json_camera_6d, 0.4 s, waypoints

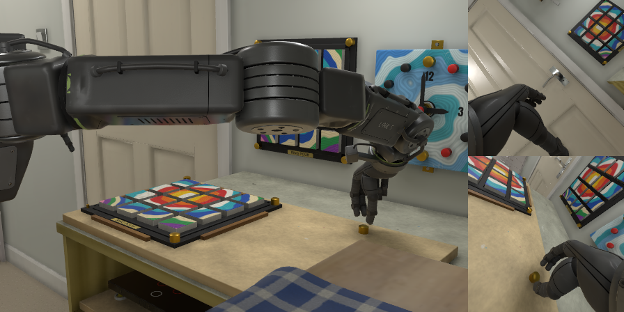R 235 103 893, 1 98 21, -12 -21 97, 29, tips 13 19 104, 20 60 106, 5 60 105, -8 33 56, -18 33 50. L -401 -60 1321, 48 58 66, -47 80 -36, 81, tips 13 10 103, 18 -89 104, 3 -90 105, -11 -90 102, -24 -88 86. Base. Camera 344, -1 -98 -21
{"right": {"position": [0.235, 0.103, 0.893], "rotation": [-0.992, 0.033, -0.118, -0.122, -0.209, 0.970], "gripper": 0.029, "thumb": [0.013, 0.019, 0.104], "index": [0.020, 0.060, 0.106], "middle": [0.005, 0.060, 0.105], "ring": [-0.008, 0.033, 0.056], "little": [-0.018, 0.033, 0.050]}, "left": {"position": [-0.401, -0.060, 1.321], "rotation": [0.737, 0.138, -0.662, -0.475, 0.803, -0.361], "gripper": 0.081, "thumb": [0.013, 0.010, 0.103], "index": [0.018, -0.089, 0.104], "middle": [0.003, -0.090, 0.105], "ring": [-0.011, -0.090, 0.102], "little": [-0.024, -0.088, 0.086]}, "base": [0.000, 0.000, 0.000]}

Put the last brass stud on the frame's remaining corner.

{"right": {"position": [0.233, 0.103, 0.895], "rotation": [-0.992, 0.033, -0.118, -0.122, -0.209, 0.970], "gripper": 0.029, "thumb": [0.013, 0.018, 0.104], "index": [0.020, 0.060, 0.106], "middle": [0.005, 0.061, 0.105], "ring": [-0.008, 0.033, 0.056], "little": [-0.018, 0.033, 0.050]}, "left": {"position": [-0.401, -0.060, 1.321], "rotation": [0.737, 0.138, -0.662, -0.475, 0.803, -0.361], "gripper": 0.081, "thumb": [0.013, 0.010, 0.103], "index": [0.018, -0.089, 0.104], "middle": [0.003, -0.090, 0.105], "ring": [-0.011, -0.090, 0.102], "little": [-0.024, -0.088, 0.086]}, "base": [0.000, 0.000, 0.000]}
